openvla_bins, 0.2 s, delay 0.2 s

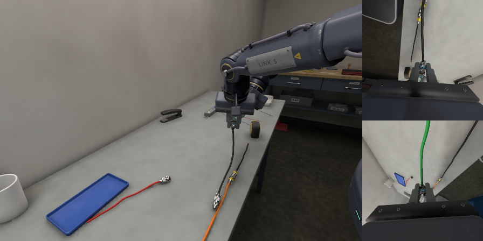R 196 -8 692, -55 83 -3, 83 55 -5, 14. L 175 13 642, 15 68 72, -95 -11 29, 17. Camera 1275, -2 -92 -40

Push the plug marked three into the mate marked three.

127 129 126 128 128 128 0 128 128 128 128 128 128 0
